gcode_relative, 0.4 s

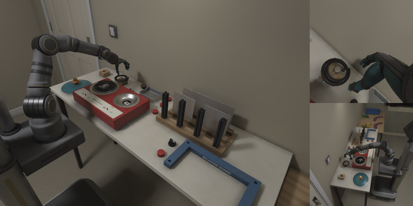R 617 116 1004, 19 4 -98, 98 -1 19, 62, tips 12 2 105, 18 76 105, 3 76 106. Base. Camera -121 -810 1543, 63 54 -56, 66 -75 2

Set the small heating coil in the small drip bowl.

G91 G1 X19.2 Y28.9 Z-11.1 A-2.6 B3.6 C15.3 S61.9
